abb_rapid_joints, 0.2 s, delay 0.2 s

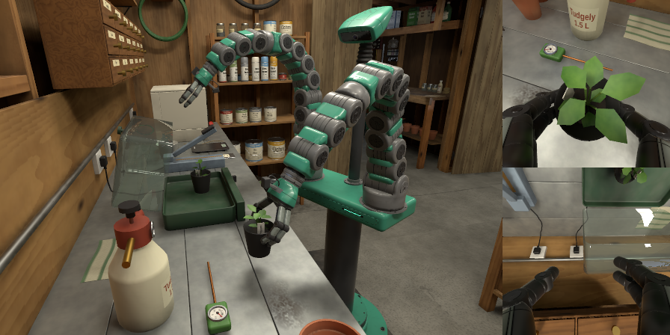R joints -1 0 5 20 -27 18 -66, 639 -339 372, 67 -24 -70, 34 94 0, 79, tips 0 -49 146, 12 48 147, -12 47 147. L joints 2 8 8 23 -4 9 71, 754 277 106, 61 -8 -79, -14 -99 0, 66, tips 0 44 145, 12 -40 146, -12 -38 146. Camera 1194 829 532, -57 -75 -33, -79 61 -2
T_ROB_R: MoveAbsJ [-0.9,0.3,4.9,20.4,-26.8,18.3,-65.9], vmax, fine, tool0;
T_ROB_R: g_MoveTo 79.3;
T_ROB_R: Set_thumb [0.0,-48.9,145.7];
T_ROB_R: Set_index [11.5,47.5,146.8];
T_ROB_R: Set_middle [-11.5,47.5,147.0];
T_ROB_L: MoveAbsJ [2.5,7.7,8.0,23.5,-3.5,8.6,70.9], vmax, fine, tool0;
T_ROB_L: g_MoveTo 65.6;
T_ROB_L: Set_thumb [0.0,43.7,145.3];
T_ROB_L: Set_index [11.5,-39.6,146.4];
T_ROB_L: Set_middle [-11.5,-38.5,146.4];

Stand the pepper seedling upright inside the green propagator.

T_ROB_R: g_MoveTo 79.8;
T_ROB_R: Set_thumb [0.0,-49.2,145.7];
T_ROB_R: Set_index [11.5,47.9,147.1];
T_ROB_R: Set_middle [-11.5,47.8,147.2];
T_ROB_L: MoveAbsJ [-2.0,6.4,2.3,23.3,2.5,9.9,79.2], vmax, fine, tool0;
T_ROB_L: g_MoveTo 50.4;
T_ROB_L: Set_thumb [0.0,20.6,141.3];
T_ROB_L: Set_index [11.5,-18.6,143.4];
T_ROB_L: Set_middle [-11.5,-20.4,143.4];
